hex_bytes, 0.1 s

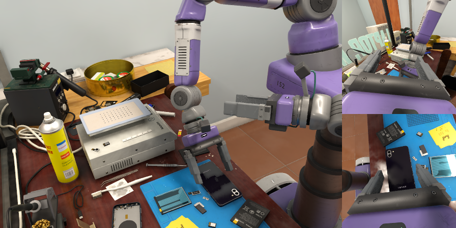R 77 605 613, 28 78 -56, -90 0 -45, 88. L 123 371 590, -91 7 42, 41 34 84, 94. Camera 640, -4 55 84, 100 7 0

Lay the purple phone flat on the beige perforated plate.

7F7804826800800800105800800800800800800000
